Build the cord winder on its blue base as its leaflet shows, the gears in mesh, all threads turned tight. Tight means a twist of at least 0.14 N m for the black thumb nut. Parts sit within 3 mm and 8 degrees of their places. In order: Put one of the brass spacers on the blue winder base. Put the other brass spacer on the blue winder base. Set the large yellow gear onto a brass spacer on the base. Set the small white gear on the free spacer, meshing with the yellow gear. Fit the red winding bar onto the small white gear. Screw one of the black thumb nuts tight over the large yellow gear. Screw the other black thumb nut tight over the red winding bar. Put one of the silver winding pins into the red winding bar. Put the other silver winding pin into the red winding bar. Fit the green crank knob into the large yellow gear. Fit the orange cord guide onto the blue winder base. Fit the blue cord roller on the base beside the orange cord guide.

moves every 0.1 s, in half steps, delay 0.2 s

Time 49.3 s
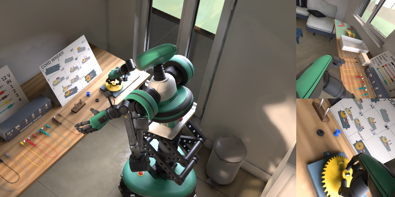C546 R473893666502599512400501509012t517527607i518564608m506545562r490543556l478542551e559882701 L447812519431553549550485586096t515512623i521394624m504394625r487393622l472396602e518860490

Rt500497500i500502500
R500500500t500497500
Rt499495500i499507499m500499502r500499501l500499501
Rt499496499i499507499m500499506r500499502l500499504
Rr500498506l500499503
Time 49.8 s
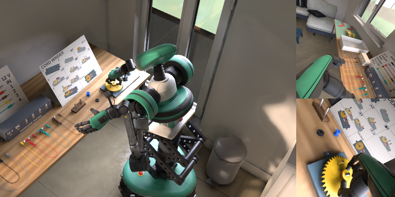C546 R473893666502599512400501509017t517524607i517567609m506545563r490543556l478542551e559882701 L447812519431553549550485586096t515512623i521394624m504394625r487393622l472396602e518860490

Rm500500506r500499504l501499505
R500498500m500500506l501499504
R500488500r500500502l501499504
R500478500l500500502
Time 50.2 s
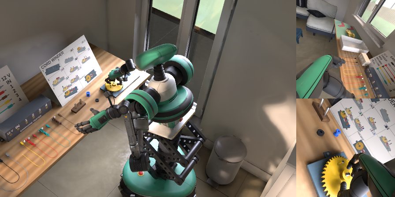C546 R473893666502599512400501509023t516520606i517573608m506544570r490541561l479540556e559882701 L447812519431553549550485586096t515512623i521394624m504394625r487393622l472396602e518860490

R500466500m500500501r500500502l500500502
R502458501500498500500r500500502l500500501
R503448504500494500500r500500502
R502438510499486502500r500500502
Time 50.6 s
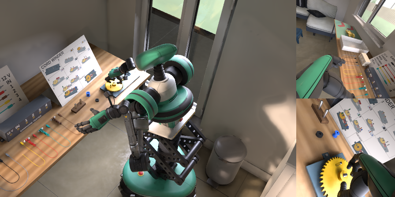C546 R473887666502599512400501509023t516520606i517573608m506544574r490541564l479539560e556881702 L447812519431553549550485586096t515512623i521394624m504394625r487393622l472396602e518860490

R499418521499470506500
R493402532498458513500r500499501
R485390541499458521500
R477384542500464527500
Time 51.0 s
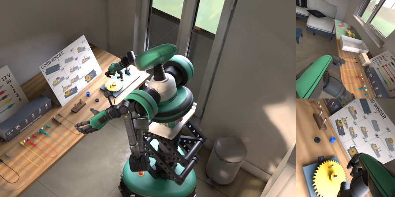C546 R472872670496599511400497491023t516520606i517573608m506544574r490541566l479539560e553875705 L447812519431553549550485586096t515512623i521394624m504394625r487393622l472396602e518860490

R483376527501474529500
R494376504502482528500
R510392485502488523500
R518416476501492516500
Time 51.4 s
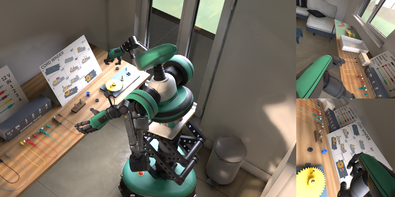C546 R468850675478597508406481472023t516520606i517573608m506544574r490540566l479539560e549868709 L447812520431553549550485586096t515512623i521394624m504394625r487393622l472396602e518860490

R518456480498498508500
R511490487496502503500
R504506495
hold
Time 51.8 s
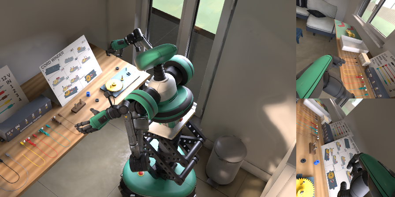C546 R470836671468595507409472468023t516520606i517573608m506544574r490540566l479539560e547864709 L447812519431553549550485586096t515512623i521394624m504394625r487393622l472396602e518860490

hold
B500500501
B501499506
B502497516
